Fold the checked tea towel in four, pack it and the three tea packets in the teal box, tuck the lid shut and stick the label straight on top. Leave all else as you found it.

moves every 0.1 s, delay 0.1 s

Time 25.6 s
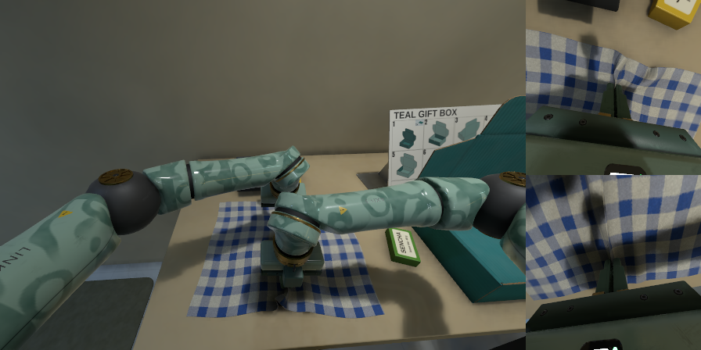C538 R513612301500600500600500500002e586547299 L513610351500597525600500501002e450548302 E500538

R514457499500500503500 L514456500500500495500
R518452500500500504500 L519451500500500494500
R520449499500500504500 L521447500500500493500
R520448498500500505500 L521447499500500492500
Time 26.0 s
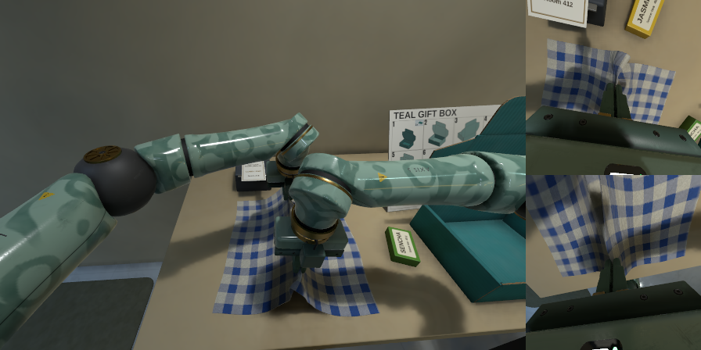C538 R519593302494600500600506500002e596537295 L519591351507596526600492500002e452538303 E500538

R520448499500500505500 L521446500500500491500
R520449499499500505500 L520448500500500492500
R515454499499500505500 L515455500500500492500
R509461499500500504500 L507463500500500492500
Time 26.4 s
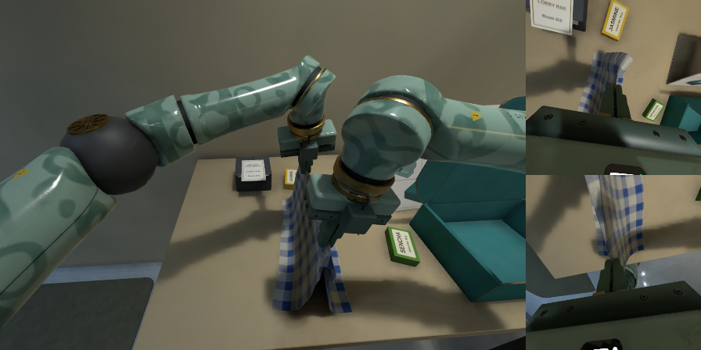C538 R528570301486599500599514500002e606528288 L528568351519595525598481500002e457528301 E500538

R495477500500500503500 L492479500500500495500e486498502
R481492500 L478495500e474505505
R468508500 L467511501500500499500
R460518500 L459520500
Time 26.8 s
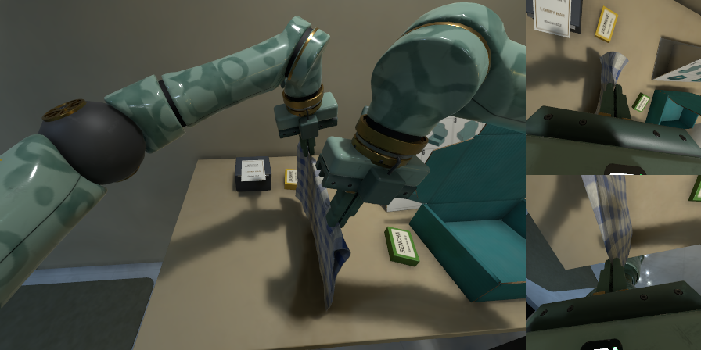C538 R524563302483599500599517500002e601525291 L523561351525593526597475500002e446528302 E500538

R457524500 L457526500
R458527500 L458529499
R460531499500500501500 L460532499
R462534499 L463534499
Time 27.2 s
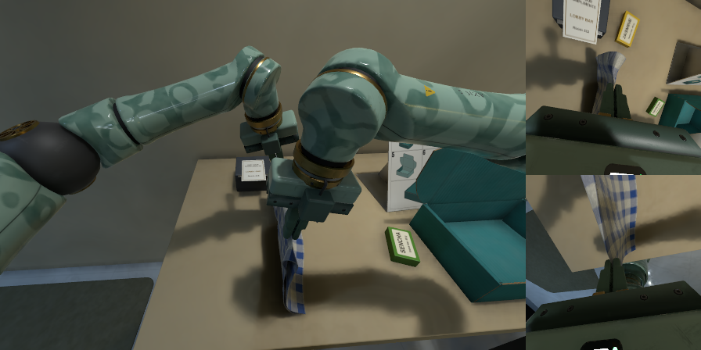C538 R506573302484599500599516500002e585531299 L505572352525593526597474500002e427537303 E500538

R463536500 L465536499
R465537500 L465536499
R465537500 L465536499
R465537499 L466537499
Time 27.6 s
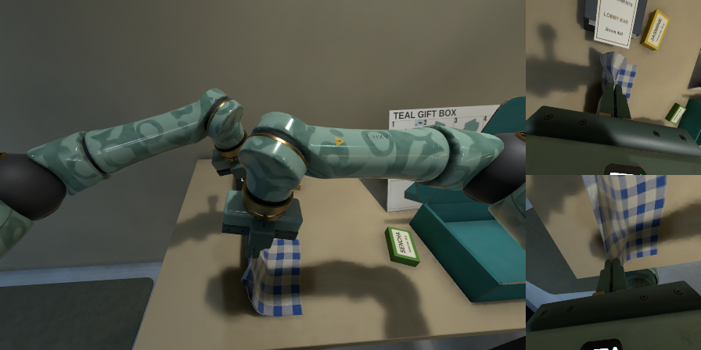C538 R491589302483599500599517500002e570540303 L490588351525593526597474500002e413547299 E500538

R465537499 L466537499
R466537500 L467535499
R470532500 L471529499
R475525500 L477522500
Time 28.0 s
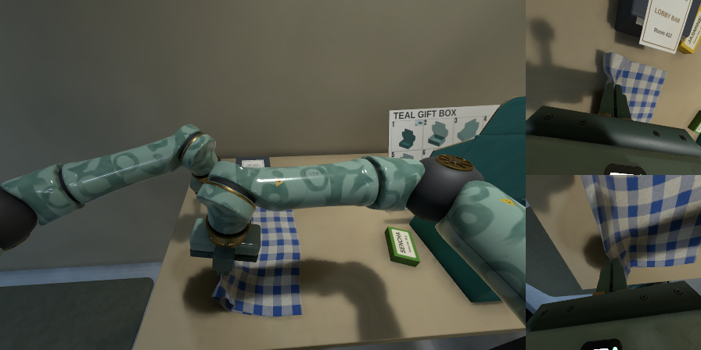C538 R476604302484599500599516500002e556549304 L475604351525593526597474500002e403555293 E500538

R480519499 L482516499
R482516500 L483514499
R483514500 L484513499
R484513499500500500520 L484512500500500500520
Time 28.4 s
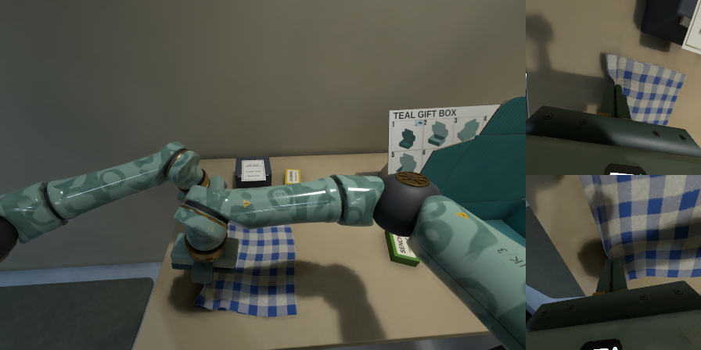C538 R467612302483599500599517500002e548554302 L467611351525593526597474500002e398559290 E500538

R486508499 L486507500
R489503500500500501530 L489502499500500500527
R490499500 L491499499
R492498500500500500500 L490498500500500501500
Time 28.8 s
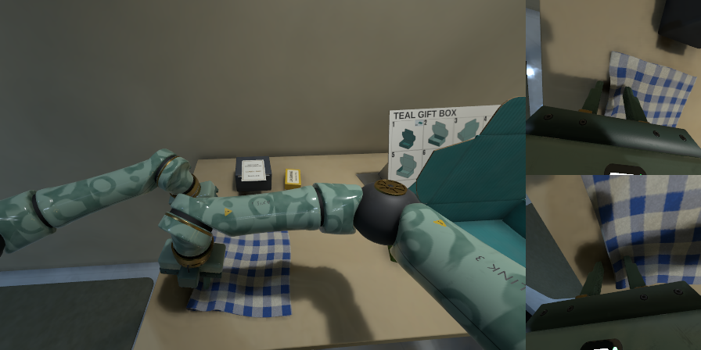C538 R461615302483598500598517500044e543555301 L461614351525593526597474500043e395559287 E500538

R494486499500500497500 L493487500500500505500
R500474499501499494500 L497474499500501509500
R510472500502494494500 L499472497501508509500
R521477501503487496500 L499477494502517508500
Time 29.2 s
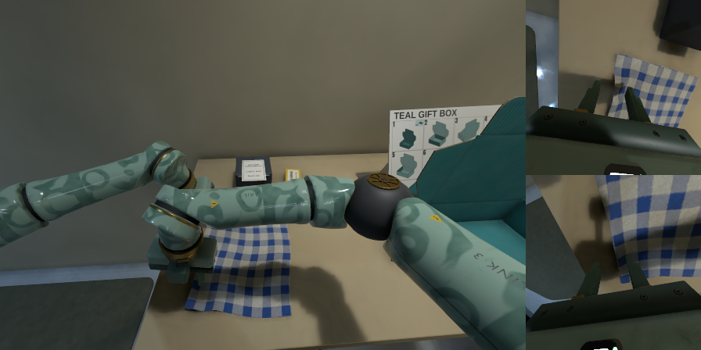C538 R460608302488599501599512502044e540547301 L459607351517595526598482498044e395552289 E500538

R536484504504478499500 L499484492502528507500
R549490504506470501500 L499488491503537506500
R555494504507467502500 L500492489503541504500
R555495504506467502500 L500495485503541504506
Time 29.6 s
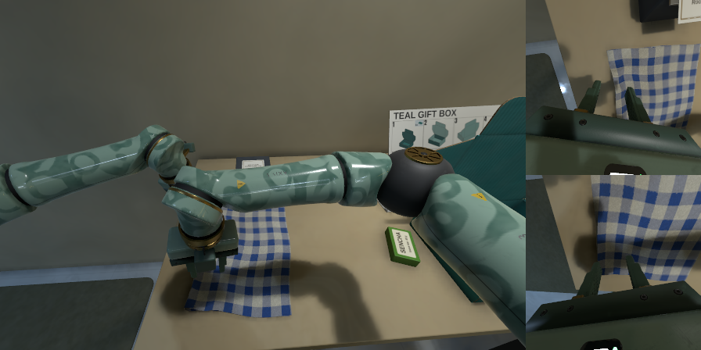C538 R477602303488599504592510538044e559541304 L458600348519596522589493454044e393547288 E500538

R552495505506467501500 L503498482503541503500
R547497508506467501509 L506501479502539502517
R536500515506467502500 L509505474501537501500
R522504522505468503511 L513507471501534500512
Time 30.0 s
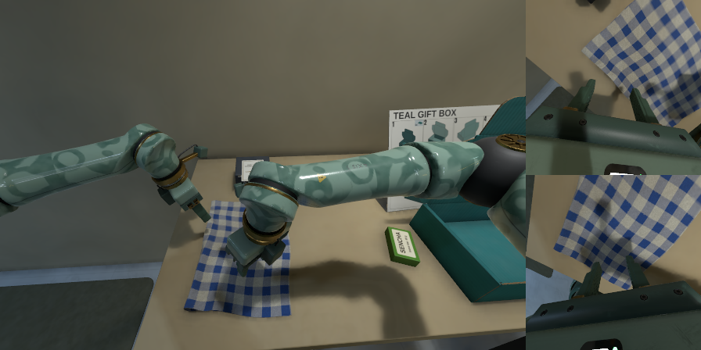C538 R498600307482598506563507577053e581537301 L460600340525596512548499412063e390546286 E500538

R510507529505469504500 L514510469500534499500
R501508533505470504511 L514510470500532499500
R498509534505470504500 L509506481500520499500
R497509532504472504500 L503502493
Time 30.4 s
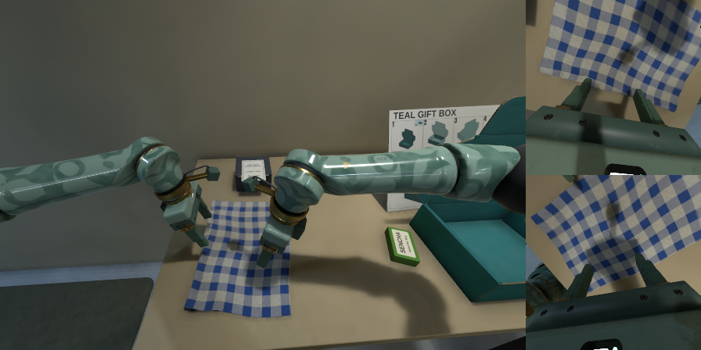C538 R501604320474597503521503598075e585539300 L466604327529596501502500400075e390547286 E500538

R498505520503482502500
hold
hold
R500499499
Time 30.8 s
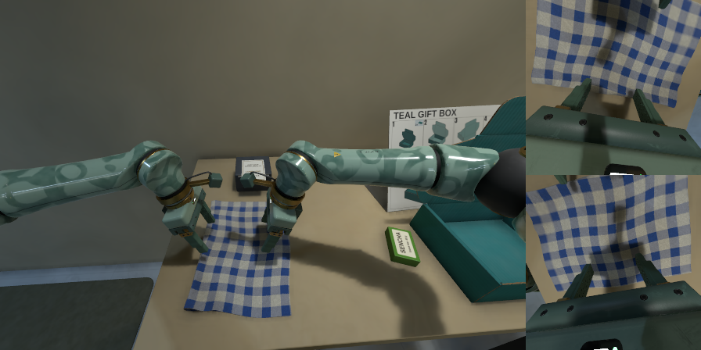C538 R501606327471596500500500600075e583541301 L466605326529596500500500400075e390547286 E500538

R500502500 L501502500
R503516501500501500500 L504515501500501500500
R507528501500502500500 L506527502500502500500
R506525501 L505525502
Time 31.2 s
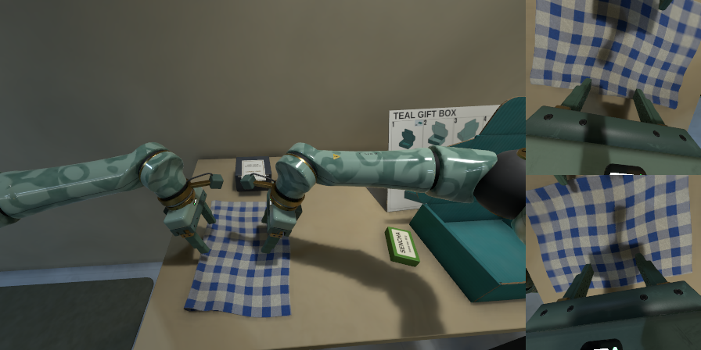C538 R502610327471596500501500600075e584544301 L467609327529596499499499400075e392550287 E500538

R502515500 L502516501
R500510499 L500510500
R500508499 L500508499
R500508499 L500507499
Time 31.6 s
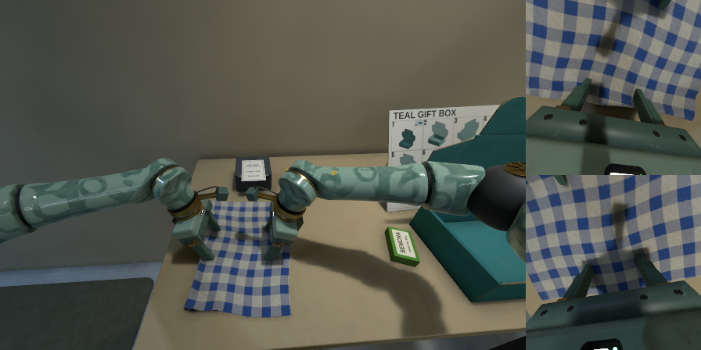C538 R503616328471596501502500600075e584547301 L468615328530596500498500400075e393553288 E500538

hold
R500508499500500500500
hold
R500508499500500500490 L500507499499500500490
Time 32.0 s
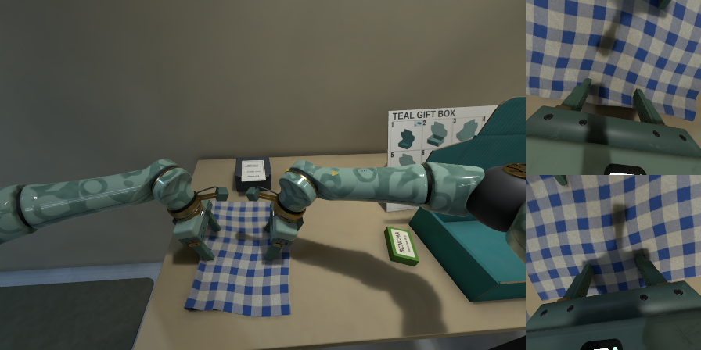C538 R503616328470596501502500600075e584547301 L468615328530596500498500400075e393553288 E500538

R500507499500499499490 L500506499499499500490
R500507499500499499490 L500506500499499500490
R500507500500500500490 L500506500499500500490
R501507500500501500490 L500506499499500501490
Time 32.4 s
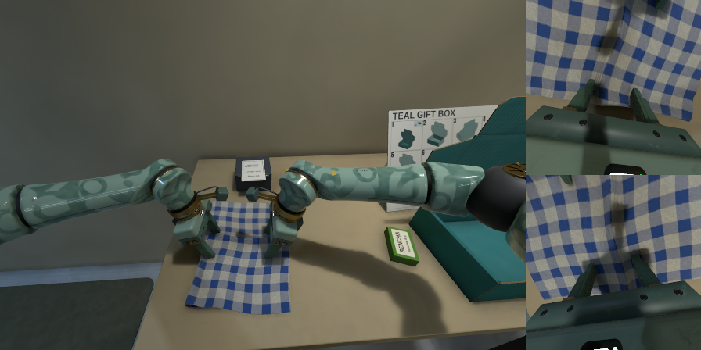C538 R502616328470595500501500600055e584547301 L468615328530595500499500400055e393553288 E500538

R501507500500500499490 L500506499499500501490
R500507500500499499490 L500506499499499500490
R500507500500500499490 L500506500499500500490
R500507500500501500490 L499506500499501500490
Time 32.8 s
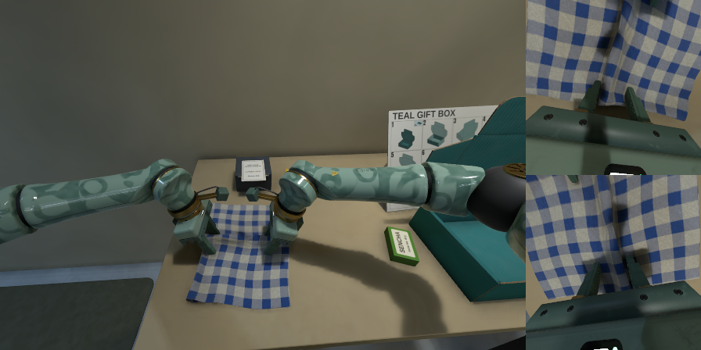C538 R502616328471596501501500600036e584547301 L468615328529596500499500400036e393553288 E500538

R501507500500500500490 L499506500499500500490
R501507500500499500490 L500506499499499500490
R500507500499500499490 L500506499500500501490
R500507500499501499490 L500506499499501501490
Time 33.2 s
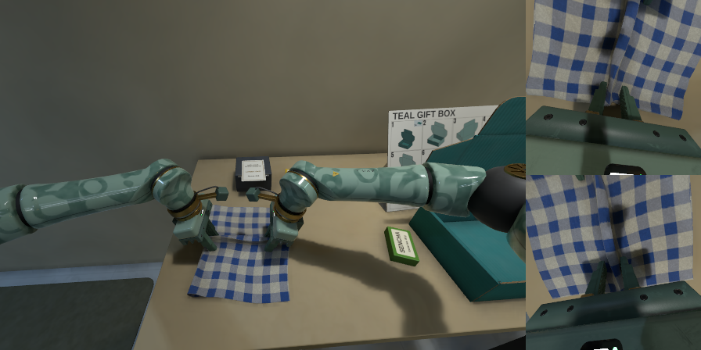C538 R503616328470596501501500600017e584547301 L468615328529596500499500400017e393553288 E500538

R501507500500500499491 L500506500499500500492
R501507499500499500492 L499506500499499500493
hold
hold
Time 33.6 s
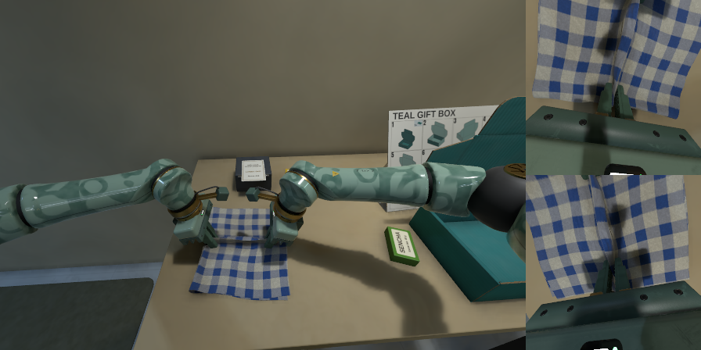C538 R502616328470595501501499600007e584547301 L468615328530596500499500400007e393553288 E500538

R501495499499500499500 L499494499
R501483499 L499482499
R500473500500501500495 L500472500500500500495
R500472498 L500472499500501500500
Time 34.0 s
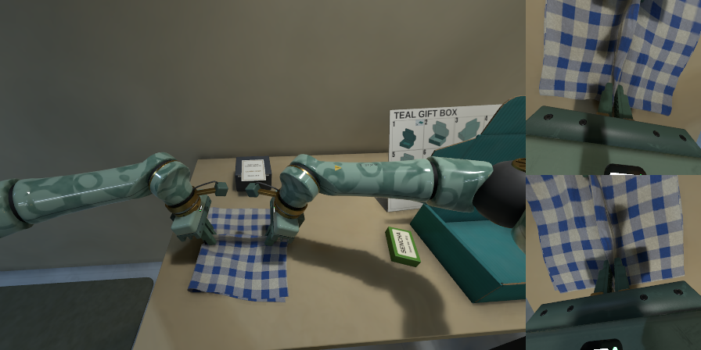C538 R503610327471596501501500600004e585543300 L468609327529596499499499400004e392549287 E500538

R500482499 L500483499
R500494500
L500500500
hold
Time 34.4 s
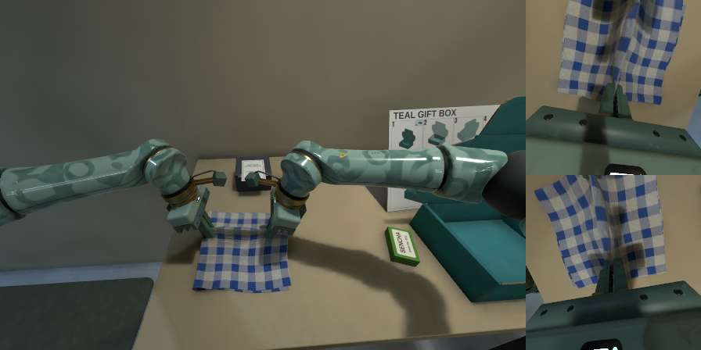C538 R503605327470596501502500600004e585541300 L468604327529596499498499400004e392547288 E500538

hold
R500481500 L500476500
R500461500 L500453500
R500452498 L501443499
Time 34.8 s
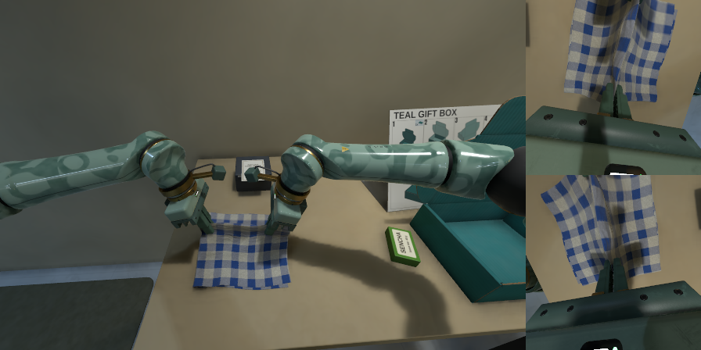C538 R503597327470596501502500600004e586536299 L468594328529596499498499400004e392542288 E500538

R501453498 L502445497501500500500
R503455499 L506451495502497500500
R506457499500499499500 L511457492503494501500
R510460499503493500500 L517462487504489501500
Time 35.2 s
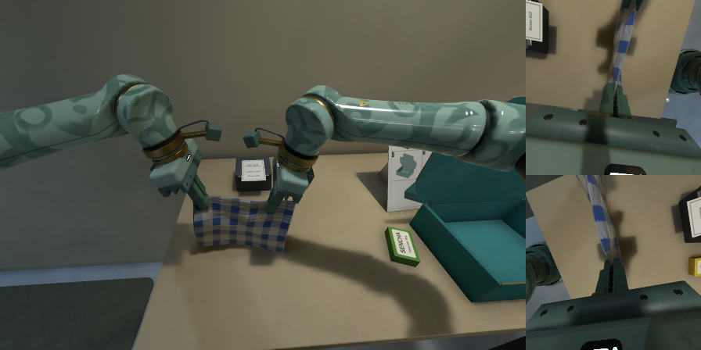C538 R504578327471596501501499600004e587525298 L471573326529596503503502400004e393531288 E500538

R514463500506486501500 L521467484506486501500
R518465499508482501500 L522471483507485501500
R520466499508481501500 L523472482507484501500
R522467499508481501500 L524472481507484502500
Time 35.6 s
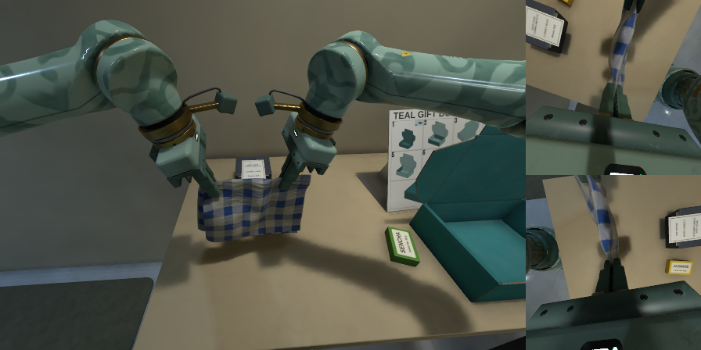C538 R511562327469595504477489597004e593518293 L480560318525595518525512404004e398523290 E500538

R521470499508483502500 L523474482507485502500
R514481499505489501500 L514484488505490501500
hold
L499500500
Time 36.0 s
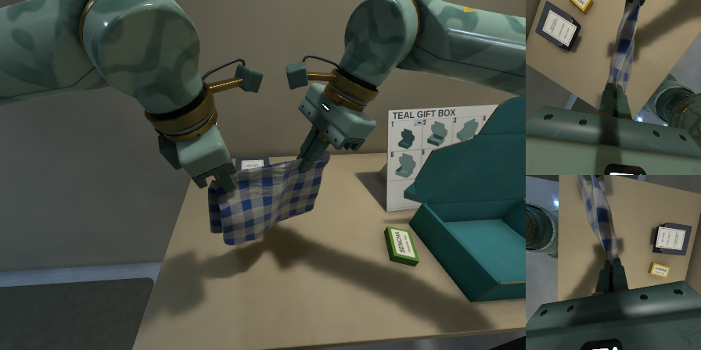C538 R517554327466594505462481591004e598515289 L486553314519594528538519410004e404515291 E500538

hold
hold
hold
B500496498
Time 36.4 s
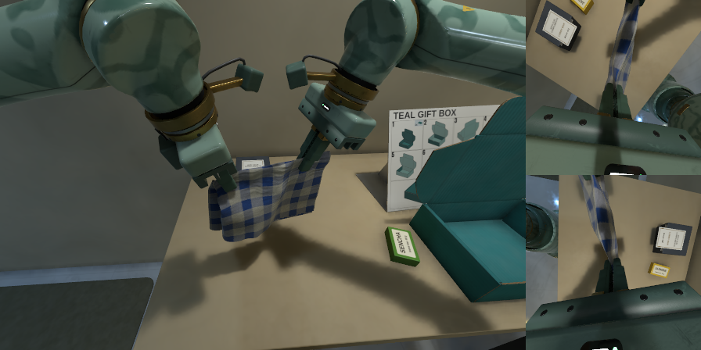C538 R517554327466594505462482591004e598515289 L486553314520594528538519410004e405515291 E500538

B501488494
B502478490
B503468485
B504459481
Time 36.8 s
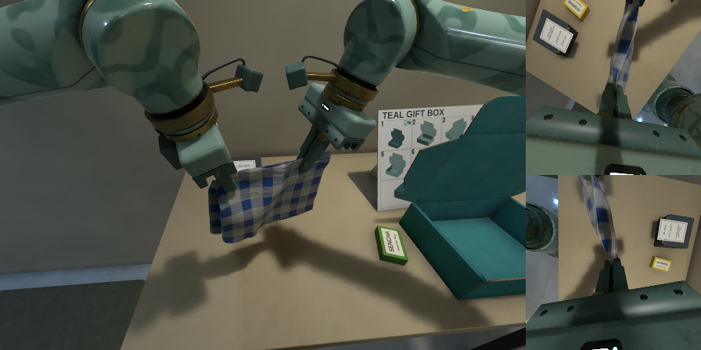C538 R517554327467594505462482591004e598515289 L486553314520594528538519409004e405516291 E500538

B505453478
B505446475
B505441472
B505437470
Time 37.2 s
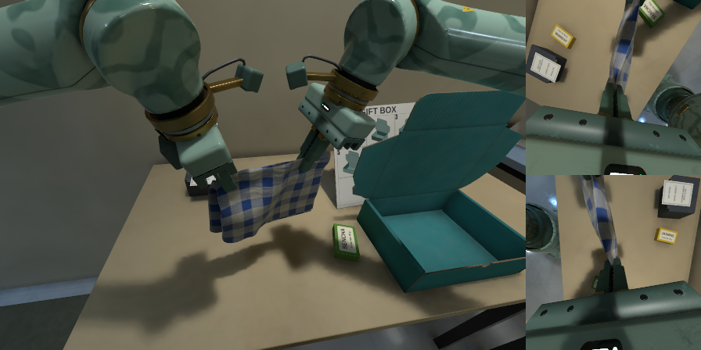C538 R517554327467594505462482591004e598515289 L486553314520594528538519409004e405516291 E500538

L501499499 B505434468
B505432468
B505433469
B505435469
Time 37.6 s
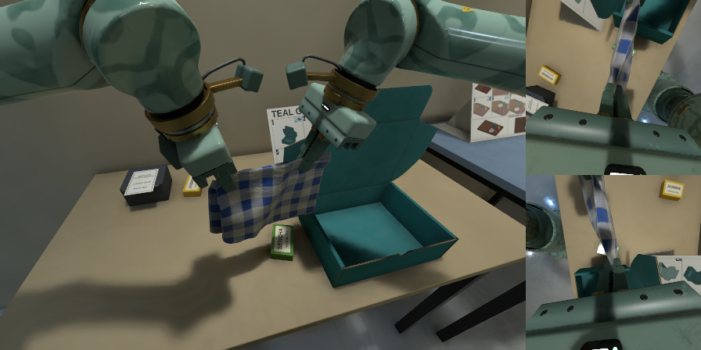C538 R517554327466594505462482591004e597515289 L486553314520594528538519410004e404515291 E500538

R499499499501500500500 B505438470
B505442473
B504448476
B504455478
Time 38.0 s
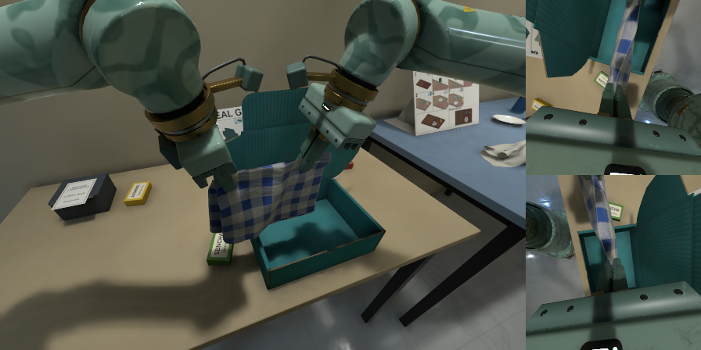C538 R517554327466594505462481591004e598515289 L486553314519594528538519410004e404515291 E500538

B504463482
R498499499 B503471486
B502480491
B501490495
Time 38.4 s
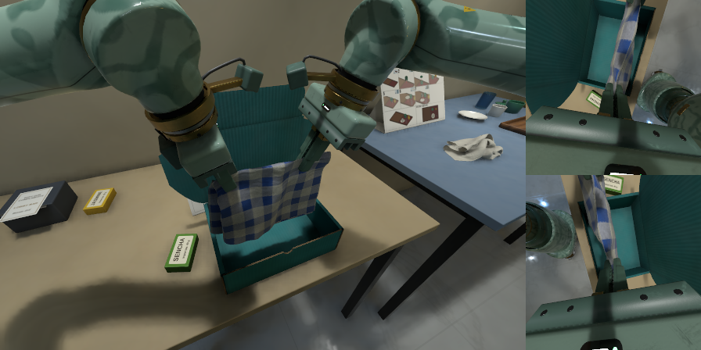C538 R517554327466594505462481591004e597515289 L486553314519594528538519410004e404515291 E500538

hold
hold
hold
hold
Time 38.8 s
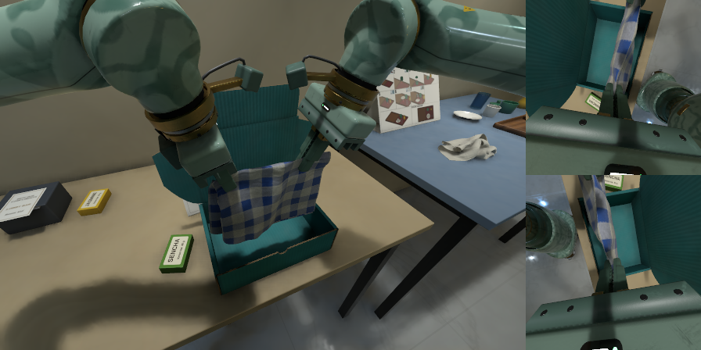C538 R517554327467594505462481590004e598515289 L486553314520594528538519410004e405516291 E500538

hold
hold
hold
hold
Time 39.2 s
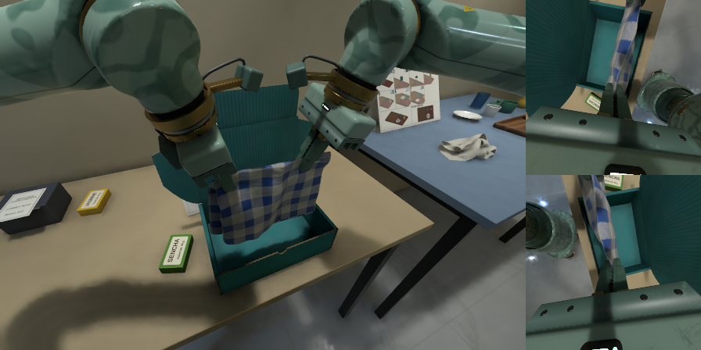C538 R517554327466594505462481591004e598515289 L486553314520594528538519410004e405515291 E500538

hold
hold
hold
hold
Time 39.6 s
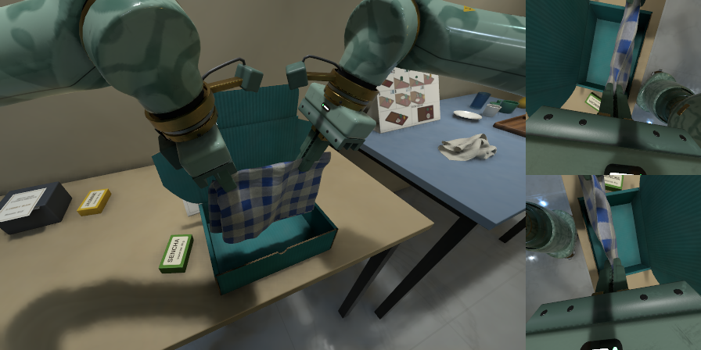C538 R517554327466594505462481591004e598515289 L486553314520594528538519410004e405515291 E500538

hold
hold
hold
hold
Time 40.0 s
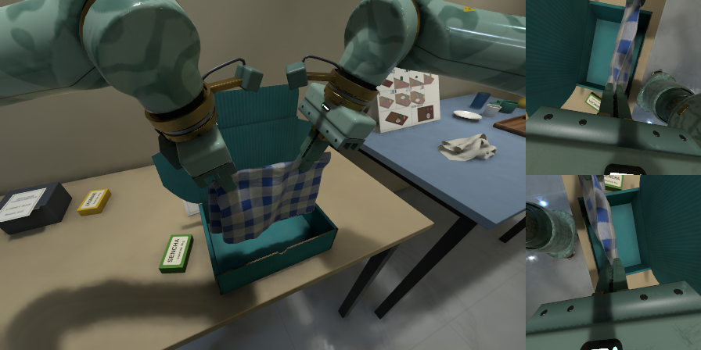C538 R517554327466594505462481591004e598515289 L486553314520594528538519410004e405515291 E500538

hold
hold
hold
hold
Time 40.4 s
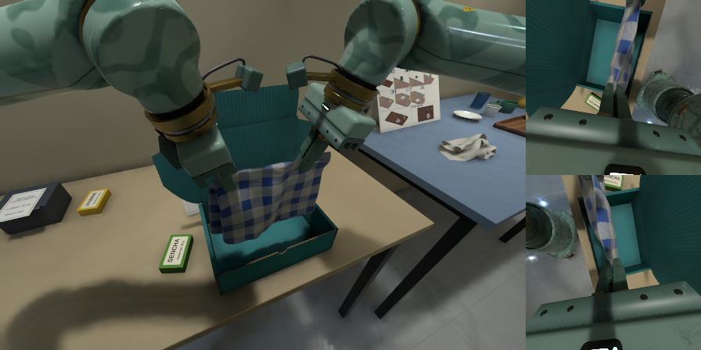C538 R517554327466594505462481591004e598515289 L486553314520594528538519410004e405515291 E500538

R493500523505500502500 L493501523506500502500
R486502546511500505500 L486503546511501505500
R484509552514501506500 L483509552514501506500
R486515544516501507500 L484515544515500506500
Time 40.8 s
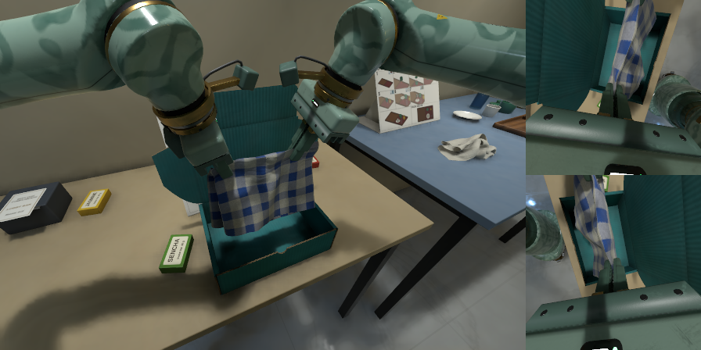C538 R512556342462591516463469588004e593518293 L481555328515591539536532412004e404516290 E500538

R488520534517501507500 L487520533517500507500
R490525526517501507500 L490525526517500507500
R493529519513500505500 L492530518513500505500
R495532512508500504500 L495532512508501503500
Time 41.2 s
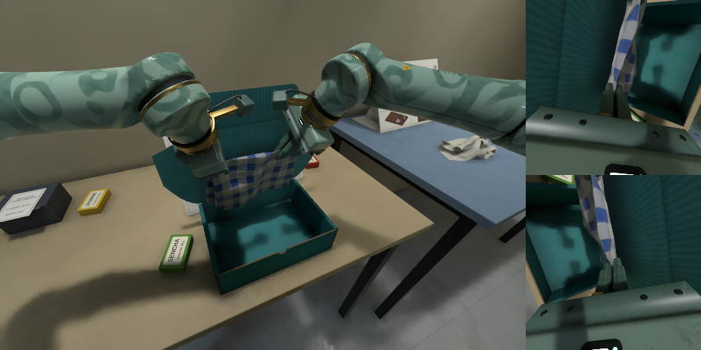C538 R508566354454582535467448579004e594528295 L477566341507581558533553422004e402521292 E500538

R497533506504500502500 L497533506
R500533501 L499533501
R503531494498500499500 L502532493498499499500
R506529486494500498500 L506529485495500498500
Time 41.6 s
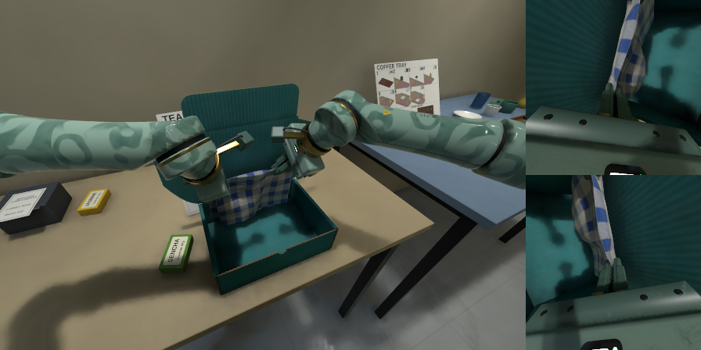C538 R508581355453580537468446578004e595536296 L477580341507580559532554422004e402529293 E500538

R508528480492500497500 L508528480492500497500
R509527477491500496500 L509527477491500496500
R509526476490500495500 L510526476490500496500
R510526475489500495500 L510526475489500495500
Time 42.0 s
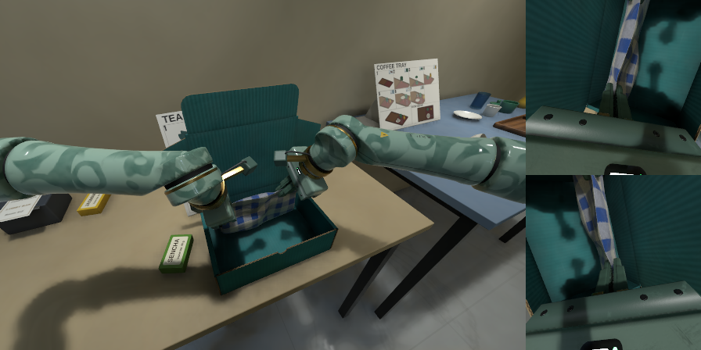C538 R511593346458587526465458584004e597539295 L480592332511587548535542416004e403536295 E500538

R510525474487500495500 L510525474487500495500
R510525474486500495500 L510525474486500494500
R509522476487500495500 L510522476487500494500
R509518479488500495500 L509519479489500495500
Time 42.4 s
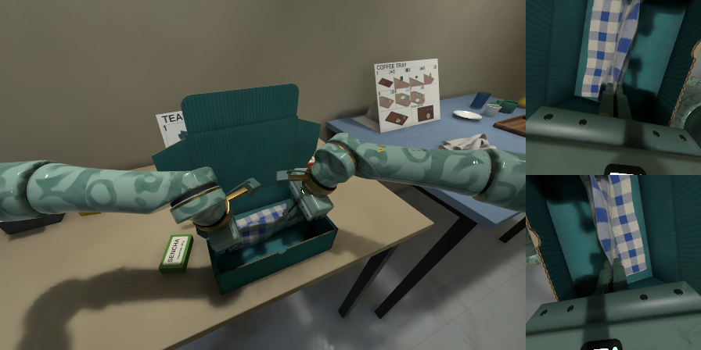C538 R516604335464593509463477590003e598542294 L485603322519593531538522410004e403544295 E500538

R507514483490500495500 L507515483491501496500
R505511487493500497520 L505511487493500497520
R503506492496500498500 L502505492496500498500
L501501496498500499500
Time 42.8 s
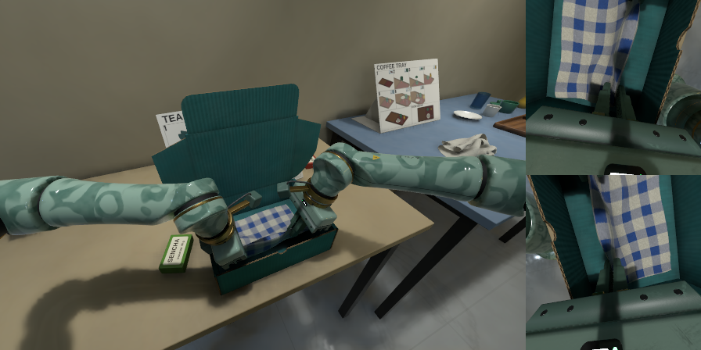C538 R518609329469595498462489592023e597543295 L487608316523595521538511408024e403549294 E500538

hold
hold
hold
R501481497499500500500 L501480498499500500500
R502461495 L502461495
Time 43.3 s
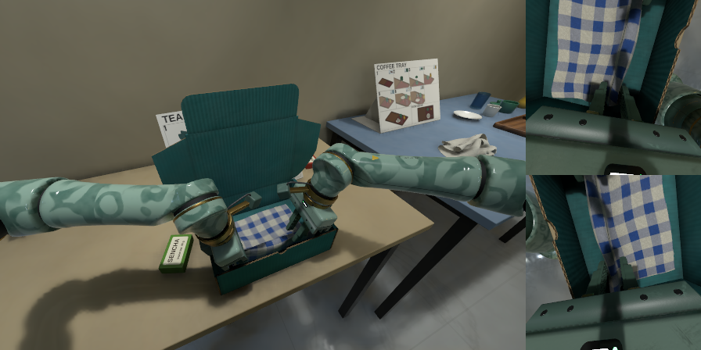C538 R518608329470595498462490592023e597542295 L487607316523595520538510408024e403548294 E500538

R503454493498500499500 L501455493499500499500
R505457492498501499500 L498459493498501499531
R511467490497509498500 L486472493498502497500
R519476487497519497503 L473487492499504495540
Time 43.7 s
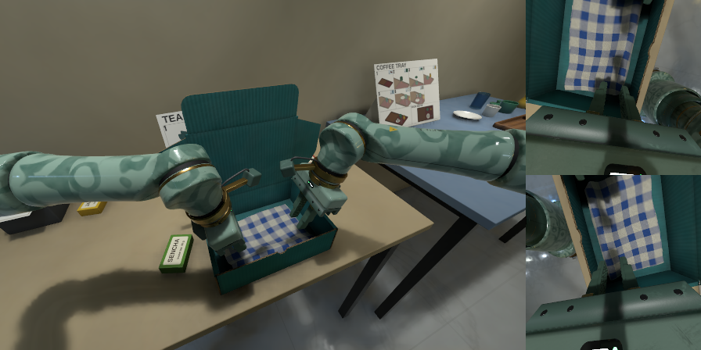C538 R520589326470595496464492593023e601532292 L486589313525595518537508408047e399539293 E500538

R525484484497526497500 L461500492499507493540
R529489482496530496500 L454508495500508492536
R532493481496531496500e524490478 L453512500500509491500
R533494481496531496500e525492476 L455513505500510489500
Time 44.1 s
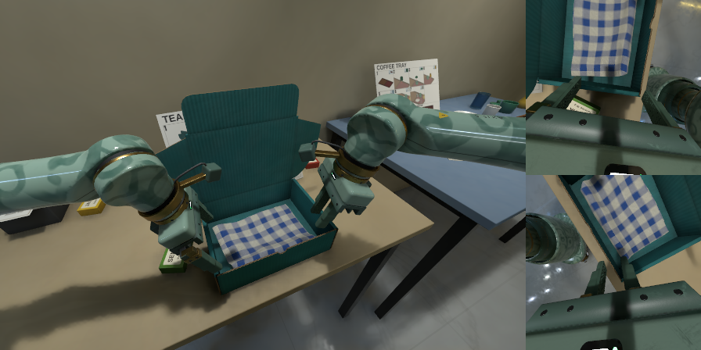C538 R532583320475597502503498600026e611528284 L469590311537592515529504404108e379544275 E500538

R533494481496532496500 L457512510500511488500
R533494480496532495504 L458512513500511488500
R534494480496532495500 L459512515501511488500
R534494480495533495500 L462510515501511489500
